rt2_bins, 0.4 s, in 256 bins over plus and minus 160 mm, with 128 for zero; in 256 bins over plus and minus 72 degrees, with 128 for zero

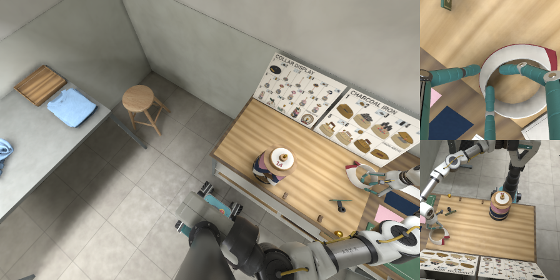R 644 -585 61, -1 0 -100, 97 24 -1, 33, tips 0 -23 200, 19 12 199, -20 11 200. Base. Camera 64 21 1037, 29 22 -93, 58 -82 -1

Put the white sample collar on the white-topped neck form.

0 128 128 122 128 128 128 206 128 128 128 128 128 128 128 128 128 128 128 128
